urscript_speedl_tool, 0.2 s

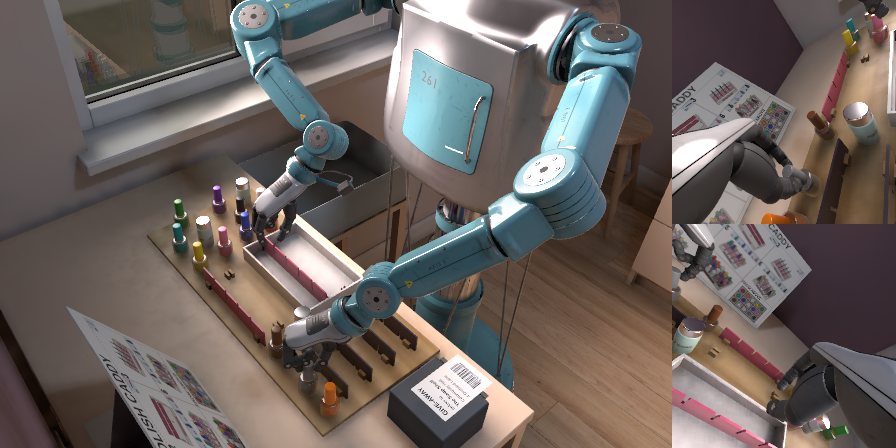R -116 798 905, -11 99 2, -86 -9 -50, 9, tips 16 30 125, 16 64 126, 7 43 72. L -40 843 634, -5 100 0, 99 5 9, 8, tips 15 -28 125, 16 -58 126, 6 -44 74. Base. Camera 922, 1 64 76, 100 -1 0

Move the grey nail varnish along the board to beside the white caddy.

speedl(in_tool([-0.111, 0.233, 0.020, -0.01, 0.17, -0.08]), a=5) # right
rq_move(235) # right
set_thumb([0.003, 0.007, 0.003]) # right
set_index([-0.001, -0.005, 0.002]) # right
set_middle([0.000, 0.000, 0.000]) # right
speedl(in_tool([0.012, -0.012, -0.094, 0.00, 0.00, 0.00]), a=5) # left
rq_move(255) # left
set_thumb([0.000, -0.014, -0.004]) # left
set_index([0.004, 0.017, -0.005]) # left
set_middle([0.000, 0.000, -0.010]) # left
set_base([0.000, 0.000, 0.00])
